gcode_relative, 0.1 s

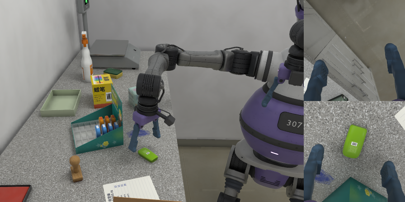R 546 -480 65, 0 -5 -100, 93 -36 2, 100. L 437 -82 240, 0 0 -100, 0 100 0, 100. Camera 1213 -182 607, -82 -34 -47, -39 92 2

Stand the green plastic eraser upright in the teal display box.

T1 G91 G1 X-0.3 Y0.1 Z-0.3 A0.6 B-0.1 C-0.1 S100.0
